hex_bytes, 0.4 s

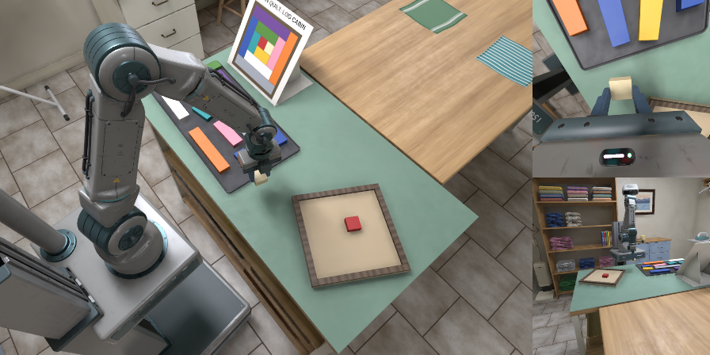R -13 874 532, -1 100 1, 91 0 41, 39. Base. Camera 973, 1 86 51, 100 -1 0

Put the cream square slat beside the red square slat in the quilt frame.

43FAAC7687FC7E8905AF8800800800
